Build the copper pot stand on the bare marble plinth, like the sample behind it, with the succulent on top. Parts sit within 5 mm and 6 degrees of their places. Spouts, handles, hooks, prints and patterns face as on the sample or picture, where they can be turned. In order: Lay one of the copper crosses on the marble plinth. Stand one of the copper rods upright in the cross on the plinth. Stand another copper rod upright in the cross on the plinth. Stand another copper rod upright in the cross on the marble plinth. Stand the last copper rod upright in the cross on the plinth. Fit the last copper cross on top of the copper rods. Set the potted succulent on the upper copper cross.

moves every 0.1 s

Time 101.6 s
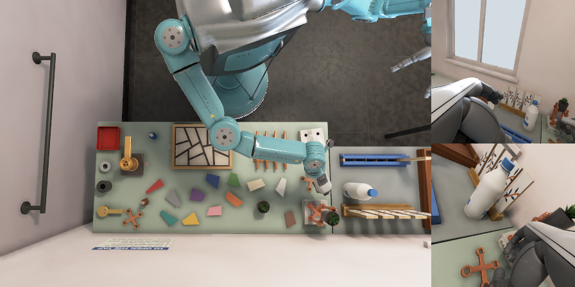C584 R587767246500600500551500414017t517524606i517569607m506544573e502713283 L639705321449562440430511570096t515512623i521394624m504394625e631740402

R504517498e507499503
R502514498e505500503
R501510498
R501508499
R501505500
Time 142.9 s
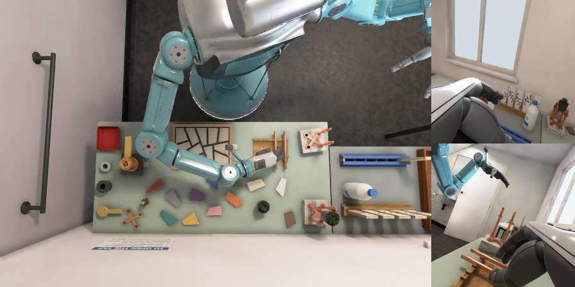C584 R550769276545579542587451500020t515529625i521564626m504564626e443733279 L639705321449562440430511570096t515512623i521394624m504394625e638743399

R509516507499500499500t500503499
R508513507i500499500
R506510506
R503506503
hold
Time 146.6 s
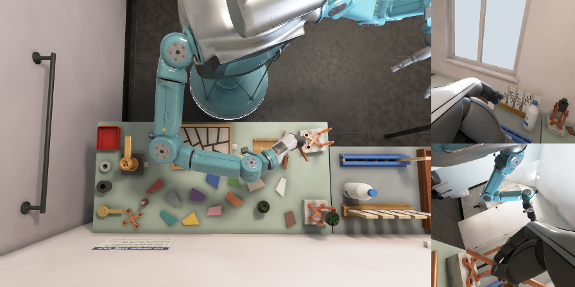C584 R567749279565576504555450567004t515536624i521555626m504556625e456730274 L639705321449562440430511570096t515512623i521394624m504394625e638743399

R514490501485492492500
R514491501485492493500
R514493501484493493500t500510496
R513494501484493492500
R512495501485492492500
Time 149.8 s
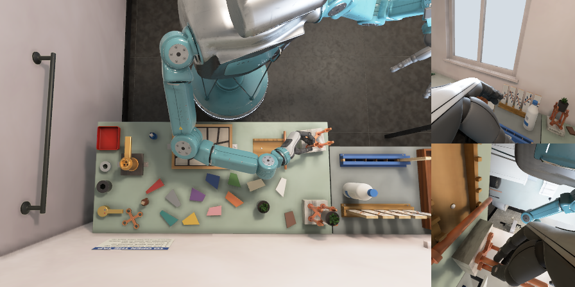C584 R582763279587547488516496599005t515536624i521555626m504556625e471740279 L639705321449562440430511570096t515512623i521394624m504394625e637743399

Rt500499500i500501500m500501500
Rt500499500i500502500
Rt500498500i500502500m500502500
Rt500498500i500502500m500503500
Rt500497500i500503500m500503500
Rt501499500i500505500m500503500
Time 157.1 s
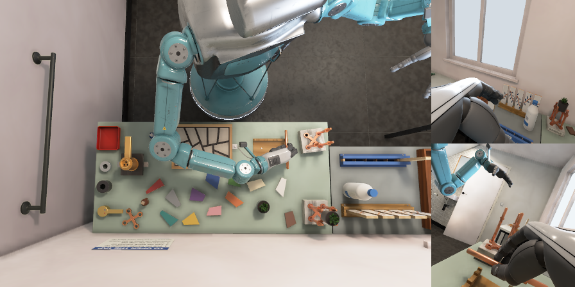C584 R562768279546579541585448505005t515536624i521556625m504556625e453734277 L639705321449561440430511570096t515512623i521394624m504394625e637743399

R502483502489493493500e500495497
R503487502488492491500e502500499
R504489504488491491500
R504489504487491491500
R505488504486491491500
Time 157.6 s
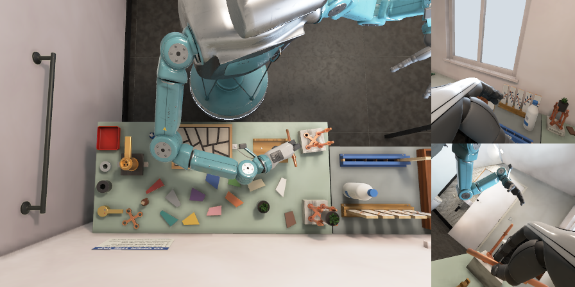C584 R564761280553579530574440530005t515536624i521556625m504556625e454734276 L639705321449561440430511570096t515512623i521394624m504394625e638743399

R505488505487491491500
R506488505487491491500
R507488505487491491500
R507489506487490491500
R508489506487491491500
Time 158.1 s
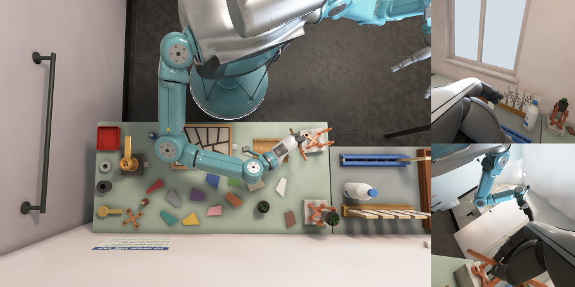C584 R568754282562576521556439556005t515536624i521556625m504556625e458735276 L639705321449562440430511570096t515512623i521394624m504394625e638743399

R508489506487491491500e510496498
R508489506486491491500
R508490505486491491500
R508491506487491492500
R508491506487491492500
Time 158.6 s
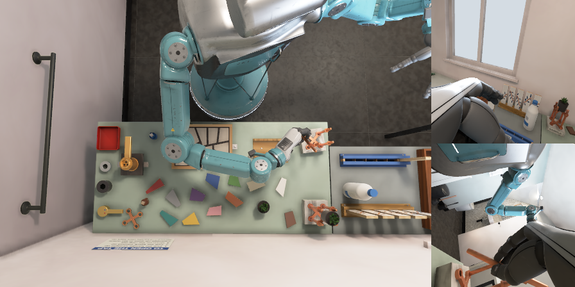C584 R573749285570570513536449578005t515536624i521556625m504556625e464734275 L639705321449562440430511570096t515512623i521394624m504394625e637743399

R508491506487491491500
R508493505487491491500
R508493505487491491500
R507494505487491491500
R506496505487491491500e509497498
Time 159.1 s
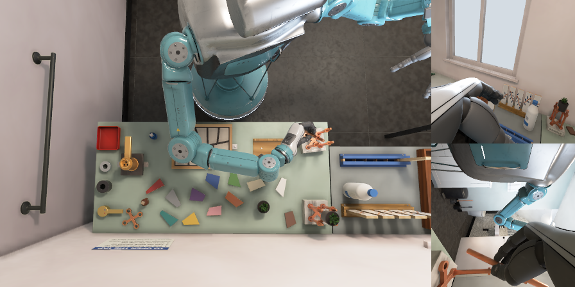C584 R577745288579560510514466593005t515536624i521556625m504556625e470734275 L639705321449562440430511570096t515512623i521394624m504394625e637743399

R506497504487491491500
R506498504486491491500
R506499504486491491500
R504501503487491492500
R503503502488492492500
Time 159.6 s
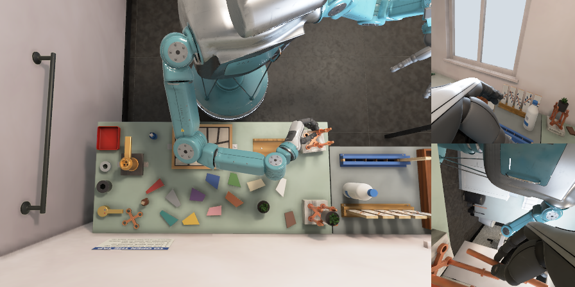C584 R580744290586549510494489599005t515536624i521556625m504556625e474733275 L639705321449562440430511570096t515512623i521394624m504394625e638743399

R503504502489492492500
R502508501492494495500
R502510501495497497500
R501508501
R500503500
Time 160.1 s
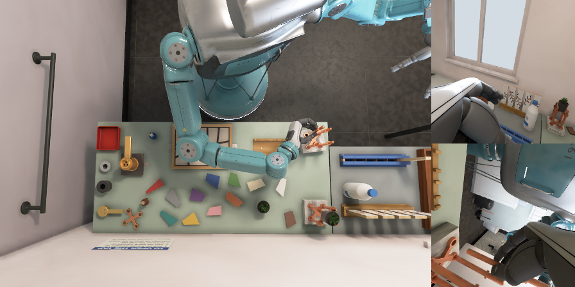C584 R581747290589544512487501599005t515536624i521556625m504556625e476735276 L639705321449562440430511570096t515512623i521394624m504394625e638743399

hold
hold
R500508499500500503500
R500516499500500505500e501499500
R500518500e500501501
R499516500
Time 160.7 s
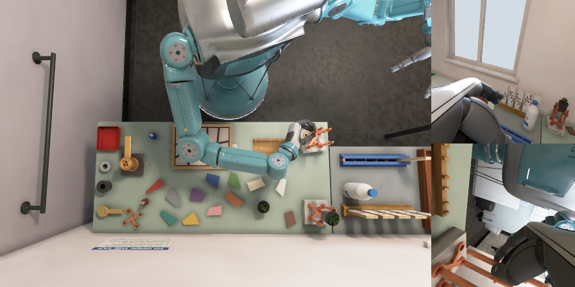C584 R581753290587548512487500599005t515536624i521556625m504556625e477735277 L639705321449561440430511570096t515512623i521394624m504394625e638743399

R499514500
R500512500
R500508501
hold
hold
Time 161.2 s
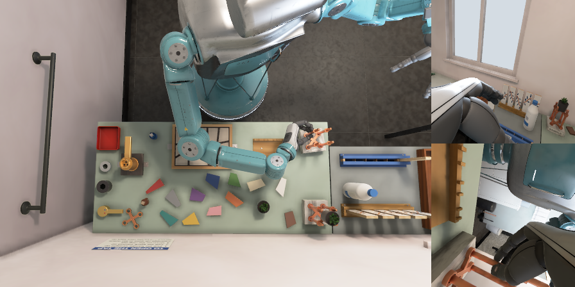C584 R581758290587548512487500599005t515536624i521556625m504556625e477737278 L639705321449561440430511570096t515512623i521394624m504394625e638743399

hold
R500505499
R500511499t502510497m500498499
R500513500
R500512501t501507498i500495498
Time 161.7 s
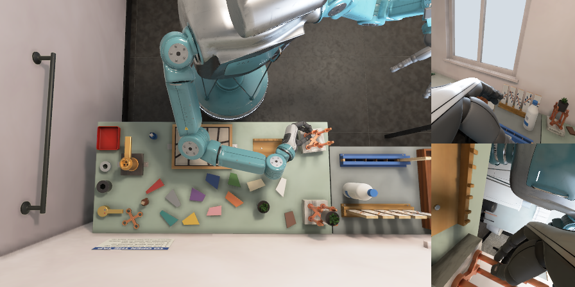C584 R581762290587548512487500599005t516537624i521556625m504556625e477739279 L639705321449561440430511570096t515512623i521394624m504394625e637743399

R500508501t500502499i500498499m500499499
Rt500499500i500501500m500501500
Rt500499500
Rt500499500i500502500m500502500
Rt500498500i500503500m500503500
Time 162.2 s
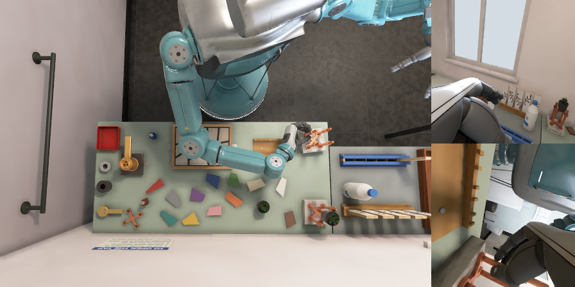C584 R581763290587548512487500599009t516534624i521558625m504558625e477740280 L639705321449561440430511570096t515512623i521394624m504394625e638743399

Rt500497500i500503500m500503500
Rt500498500i500503500m500503500
hold
hold
hold
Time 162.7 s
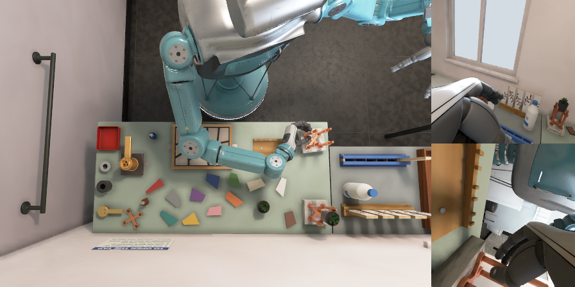C584 R581763290587548512487500599014t515532624i521561625m504561625e477739280 L639705321449561440430511570096t515512623i521394624m504394625e638743399

hold
R492493499t500496500i500504500m500504500
R484485497t500498500i500502500m500502500
R477478496501501500500
R474475496502502501500e472490492
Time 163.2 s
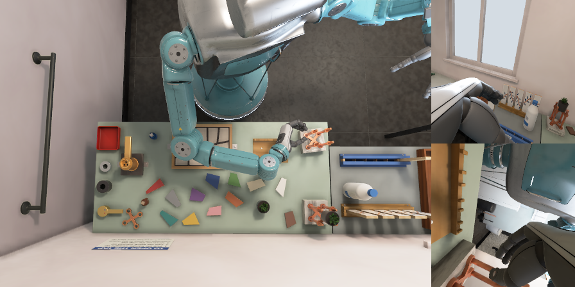C584 R574756289587548511488499599019t515530624i521564625m504564625e471738278 L639705321449561440430511570096t515512623i521394624m504394625e637743399

R474479495505507502500e468492495
R475486493508512503500e466497500
R475492491510515503500e463501504
R473494488510516503500e461500506
R469494486510516503500e459497508
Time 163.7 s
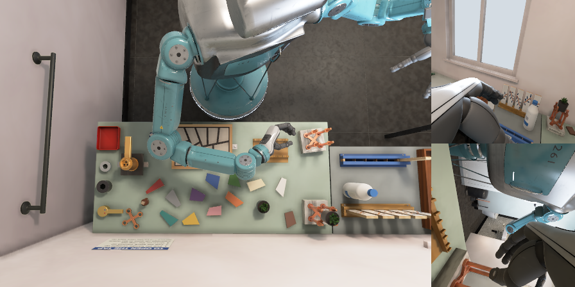C584 R559750284585552498512484598019t515530624i521564625m504564625e452736278 L639705321449561440430511570096t515512623i521394624m504394625e638743399

R466494485510515503500e458495511
R463496483510515503500e457493513
R461497480510516503500e457490515
R458497478511516503500e457487517
R455497477511516503500e458485519
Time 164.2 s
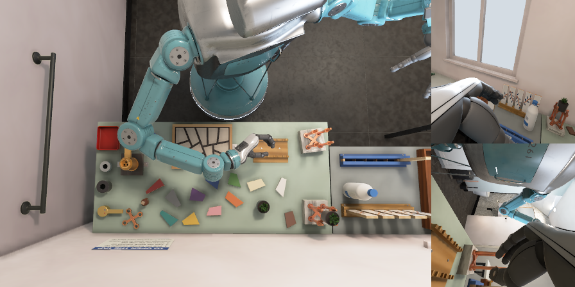C584 R538748273579559484541468585019t515530624i521564625m504564625e429731285 L639705321449561440430511571096t515512623i521394624m504394625e637743399

R453499476510516503500e460482521
R453500475509515503500e463480521
R453500474509515503500e467478521
R452500474510515503500e472477520
R452500474510515503500e475476520
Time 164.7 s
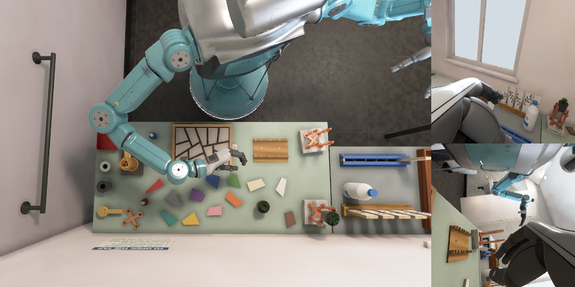C584 R512748259570567474564457563019t515530624i521564625m504564625e411720297 L639705321449561440430511570096t515512623i521394624m504394625e638743399

R452502473509514503500e479476517
R452503473509514503500
R452503473509515503500
R453503473509515504500
R453503473509514504500
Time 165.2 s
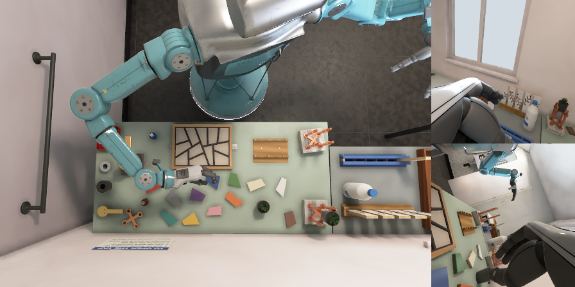C584 R486750245558575469580453536019t515530624i521564625m504564625e402708305 L639705321449561440430511570096t515512623i521394624m504394625e638743399

R453504473509514503500
R453505473509515503500
R453506473510516503500
R453506472510516504500
R454506473510516504500
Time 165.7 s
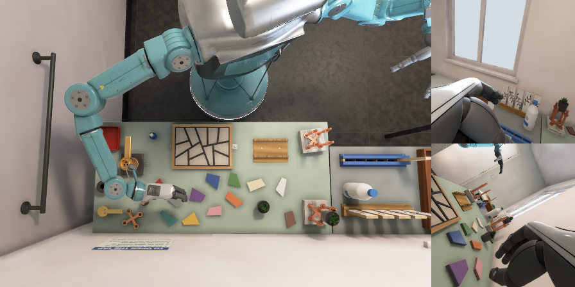C584 R460753231545584469589454504019t515530624i521564625m504563625e400703307 L639705321449561440430511570096t515512623i521394624m504394625e638743399

R456507474510516504500
R459508475510516504500
R461509476510516504500
R464509478510516504500
R467509480510516504500
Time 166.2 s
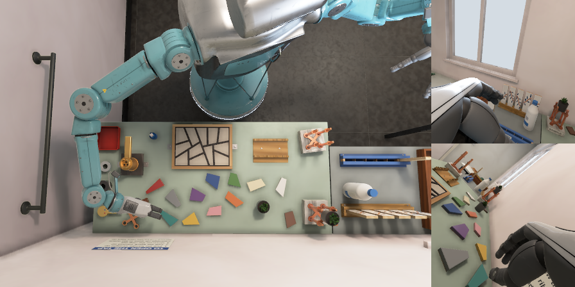C584 R439758219531592475587462470019t515530624i521564625m504563625e402708304 L639705321449561440430511570096t515512623i521394624m504394625e638743399

R471510481510516504500
R474511483509516503500e506503491
R478511486509516503500
R482511489508514504500
R487513491506510503500
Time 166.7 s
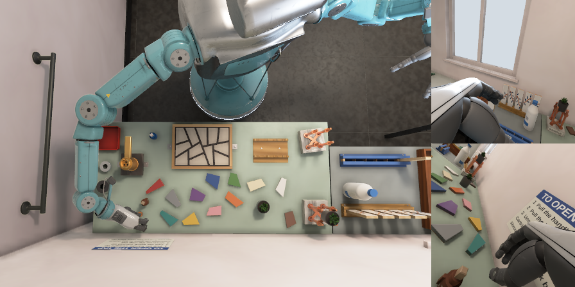C584 R426764211520597483577474442019t515530624i521563625m504563625e405710300 L639705321449561440430511570096t515512623i521394624m504394625e638743399

R491514494504506502500
R495510497
hold
hold
hold
R500506500
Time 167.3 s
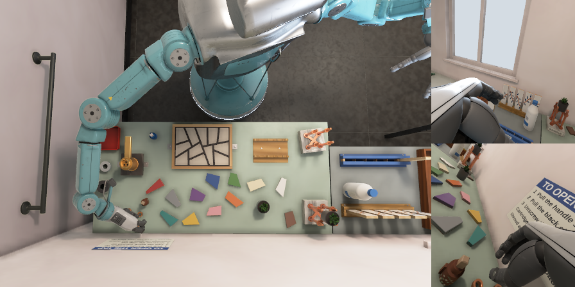C584 R424767210518597485575476439019t515530624i521564625m504563625e407712298 L639705321449562440430511570096t515512623i521394624m504394625e638743399

R500513500499500499500
R500517500
R500517500
R501514500
R500510500
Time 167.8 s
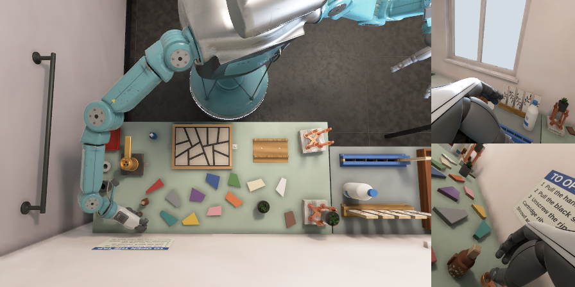C584 R424774210519597484575475439019t515530624i521564625m504563625e409716297 L639705321449561440430511570096t515512623i521394624m504394625e638743399

R500505500
R501502500
R506501499
R511500498
R515500498
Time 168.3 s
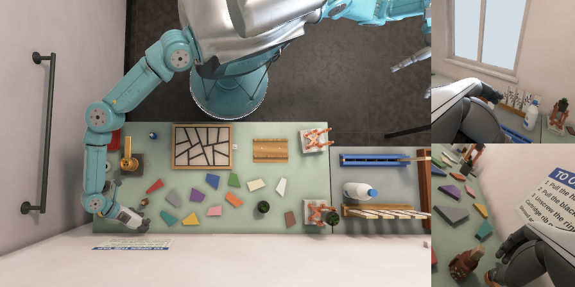C584 R427776210519597484575475439018t515530624i521564625m504563625e409717297 L639705321449561440430511570096t515512623i521394624m504394625e638743399

R516500497
R515500497
R514500498
R508500499
R503499500t499500500
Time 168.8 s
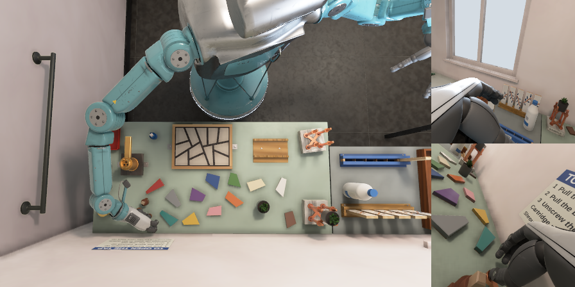C584 R434776209519597485575475439018t515530624i521564625m504563625e409717297 L639705321449561440430511570096t515512623i521394624m504394625e638743399

R500491499
R500483499
R500478500
R500480501t501500500
R500488500
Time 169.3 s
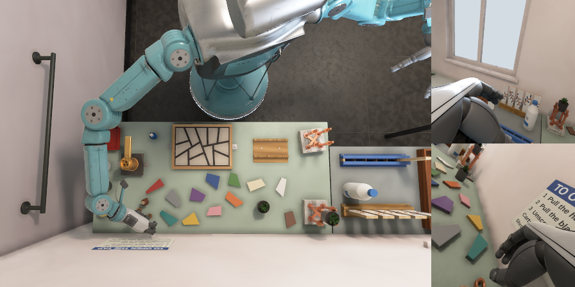C584 R434768209519597484575475439019t515530624i521564625m504563625e407713298 L639705321449561440430511570096t515512623i521394624m504394625e638743399

R500496500
hold
hold
R499499503500500502500
R499498505500499503500
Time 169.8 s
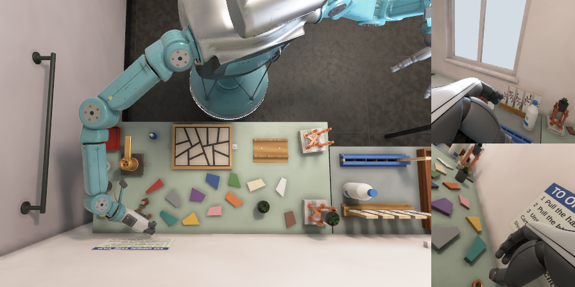C584 R433766209517597484576477439019t515530624i521564625m504563625e407712298 L639705321449561440430511570096t515512623i521394624m504394625e638743399

R499497506500498503500
R498498505500499502500
R499498504
hold
R500500500
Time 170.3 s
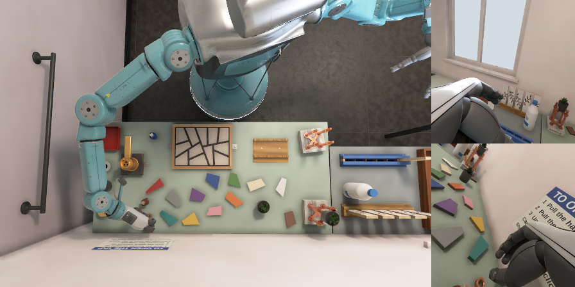C584 R433766211515598485577478440019t515530624i521564625m504563625e405710300 L639705321449561440430511570096t515512623i521394624m504394625e638743399

hold
hold
Rt500499500i500502500m500499500
Rt499490502i499512503m500493496
Rt500476502i497527502m501482477
Rt501468500i496532499m502481461
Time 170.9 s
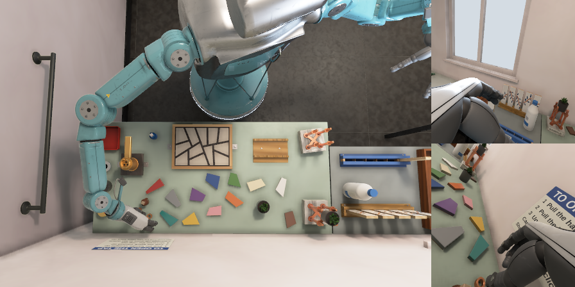C584 R433766211515598485577478440037t515514627i520583628m505549609e405710300 L639705321449561440430511570096t515512623i521394624m504394625e638743399

Rt501469497i495529496m502490459
Rt500479496m501498478
Rm500499491
Rm500500495
hold
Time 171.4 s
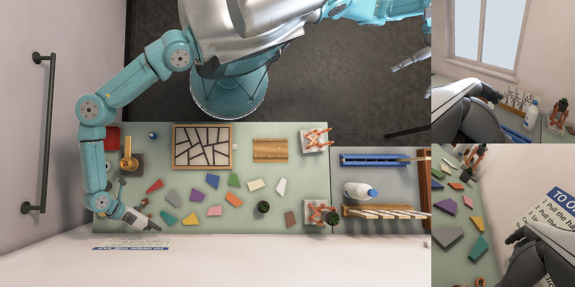C584 R433766211515598485577478440071t515488623i515606624m506543575e405710300 L639705321449561440430511570096t515512623i521394624m504394625e638743399

hold
R500500500500499501500t500506502i500494502
R499500500500499502500t500513502i500486502
R499500499501498503500t500515500i500483497
R498501499501498503500t500512497i500488495
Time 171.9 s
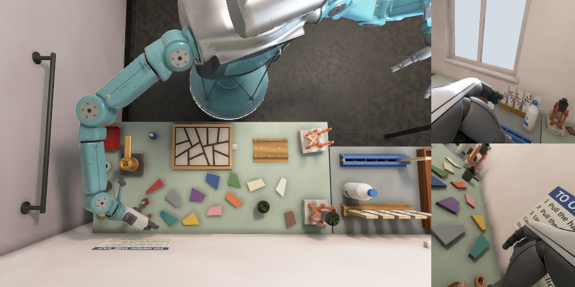C584 R433766211513598486579481442049t515502624i516589623m506543574e405711299 L639705321449561440430511570096t515512623i521394624m504394625e638743399

R497502498500498503500t500510492i500490487
R495502498500498504500t501512484i501489486
R493502498501498505500t501510486i501490489
R491504497501497505500t500510490
R490506496500497506500t500503496
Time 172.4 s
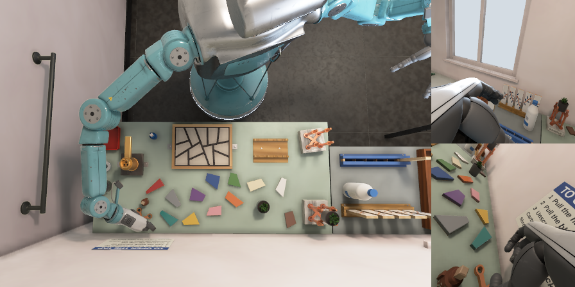C584 R429767210506599487583488445026t516518607i517575608m506543574e408712297 L639705321449561440430511570096t515512623i521394624m504394625e638743399

R489507496500497506500t500503499i500497500
R489506497501497506500i500498499
R491506497501497505500t500503499i500497499m500500498
R493506497500497505500t500501500i500499500m500501500
R495506498500498504500t500501500i500498500
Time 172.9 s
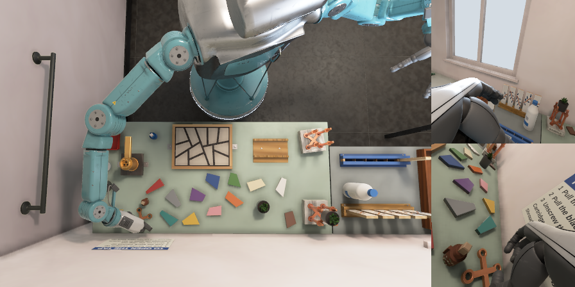C584 R424771208497599488586497450022t516521606i517572607m506544573e411714293 L639705321449562440430511570096t515512623i521394624m504394625e638743399

R496505499501498504500i500500501m500500501
R497504499501498503500i500501500
R498504499500499502500i500501500
R499504499
R500503500500500501500
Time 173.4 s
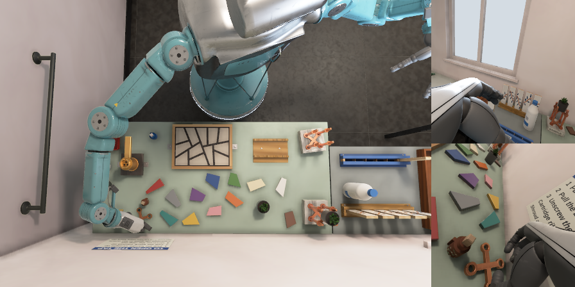C584 R422773208493599488587500451022t516521606i517572608m506544574e413714291 L639705321449562440430511570096t515512623i521394624m504394625e638743399

hold
hold
R500506500
R500513500t501503500i500498500
R500517500t500502500
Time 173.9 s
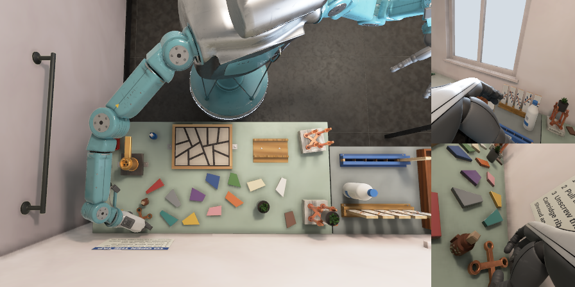C584 R422777208493599488587501451020t517522607i517571608m506544574e414716291 L639705321449562440430511570096t515512623i521394624m504394625e638743399

R500516500499500499500t501504499i501496499m500500498
R500514500t500499500i500499500m500500501
R500511500t500502499i500498499m500500499
R500506500t500500501i500501500m500500501
Rt500501500
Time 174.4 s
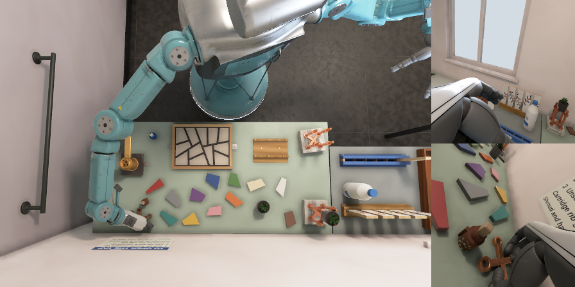C584 R422782208494599487587499451017t517525606i517569607m506544574e415719290 L639705321449561440430511570096t515512623i521394624m504394625e638743399

R500500500i500501501
Rt501505500i500496501
hold
Ri501495500
Ri501495500
Rt500501500i501495500
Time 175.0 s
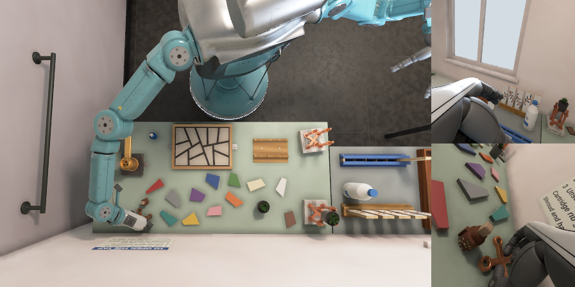C584 R422782208493599487587500451009t518529607i518563608m506544574e415719290 L639705321449561440430511570096t515512623i521394624m504394625e638743399

Ri500497500
Rt500500499i500499499
Rt500502498i500497498m500500497
Rt500503498i500496498
Ri501495498m500500497
R500500500t500504499m500500497
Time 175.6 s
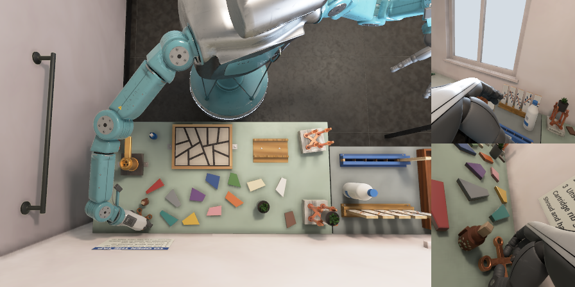C584 R422782208493599487587500451008t518530606i518563608m506544571e415719290 L639705321449561440430511570096t515512623i521394624m504394625e638743399

Rm500500497
Rm500500497
hold
Rm500500497
R500499500
R500490500m500500497e496491501
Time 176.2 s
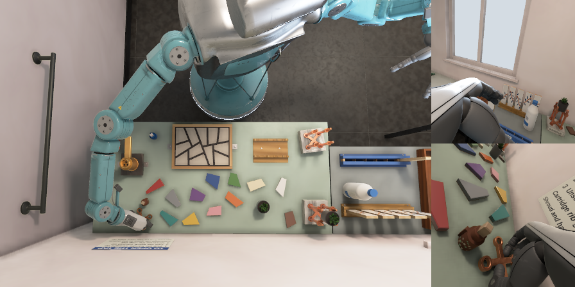C584 R422782208493599488587500451008t518530607i518563608m506544566e415719290 L639705321449561440430511570096t515512623i521394624m504394625e638743399

R501478500t500502498
R504468502500499500500t500502498i500496498m500501499
R510464505501497500500
R524464511500494500500t500503498i501495498
R537469518500492500500m500500499
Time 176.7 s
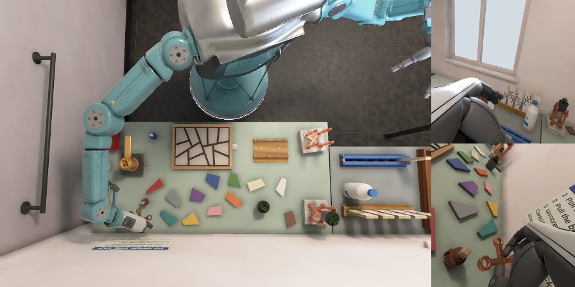C584 R427767210494599487589500455009t518530607i518562608m506545564e410711294 L639705321449562440430511570096t515512623i521394624m504394625e637743399

R545475522501492500500t500504498i501494498
R547479522501493499500t500505497i501493497
R548481522501494499500m500501499
R549481523501494499500
R549482523500494499500
